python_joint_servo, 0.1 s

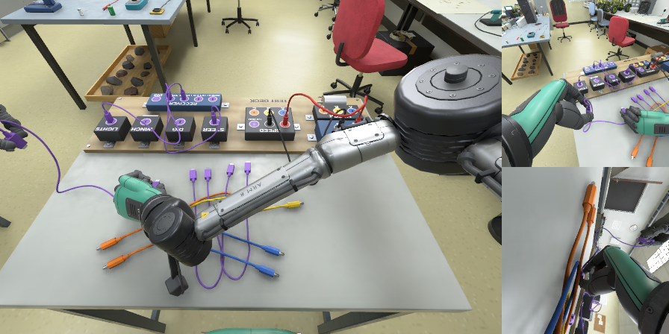R joints 99 2 -114 110 5 -60 37, 426 202 10, 83 5 -55, -2 100 6, 0, tips 13 37 124, 15 60 127, 6 44 68, -10 40 60, -21 40 54. L joints 26 140 -41 120 13 35 136, 414 366 167, 2 -55 -83, -100 0 -2, 3, tips 16 -34 125, 16 -59 126, 6 -45 63, -10 -43 56, -22 -42 51. Torso joints 199. Base. Head 0 40. Camera 161 0 401, 64 0 -77, 0 -100 0
right.servo_j([1.723, 0.041, -1.994, 1.929, 0.087, -1.052, 0.652])
right.gripper.move(0.000)
right.move_thumb(0.013, 0.037, 0.124)
right.move_index(0.015, 0.060, 0.127)
right.move_middle(0.006, 0.044, 0.068)
right.move_ring(-0.010, 0.040, 0.060)
right.move_little(-0.021, 0.040, 0.054)
left.servo_j([0.458, 2.437, -0.715, 2.090, 0.234, 0.615, 2.375])
left.gripper.move(0.003)
left.move_thumb(0.016, -0.034, 0.125)
left.move_index(0.016, -0.059, 0.126)
left.move_middle(0.006, -0.045, 0.063)
left.move_ring(-0.010, -0.043, 0.056)
left.move_little(-0.022, -0.042, 0.051)
torso.move(0.199)
base.move(0.000, 0.000, 0.000)
head.move(0.000, 0.697)

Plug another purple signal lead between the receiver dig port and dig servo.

right.servo_j([1.723, 0.042, -1.998, 1.925, 0.093, -1.045, 0.651])
right.move_thumb(0.017, 0.054, 0.118)
right.move_index(0.019, 0.037, 0.118)
right.move_middle(0.006, 0.044, 0.064)
right.move_ring(-0.010, 0.041, 0.056)
right.move_little(-0.021, 0.041, 0.052)
left.servo_j([0.457, 2.437, -0.713, 2.088, 0.234, 0.615, 2.376])
left.gripper.move(0.000)
left.move_thumb(0.016, -0.043, 0.122)
left.move_index(0.018, -0.049, 0.123)
left.move_middle(0.006, -0.045, 0.064)
left.move_little(-0.021, -0.041, 0.051)
base.move(0.000, 0.000, -0.001)
head.move(0.003, 0.695)
